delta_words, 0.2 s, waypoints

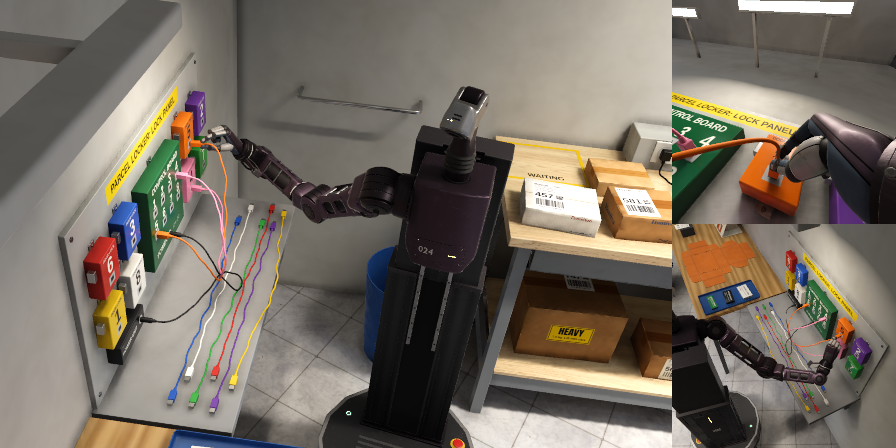R -285 978 1664, -87 0 -49, 0 -100 -1, 0, tips 15 32 104, 14 46 104, 6 37 54, -8 34 49, -18 34 45. Base. Camera 2152, 5 59 80, 100 -8 0

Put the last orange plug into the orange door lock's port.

R left 14 down 1 tipaway 0 open 1t501525488i505479489m500501498r500501498l500501498
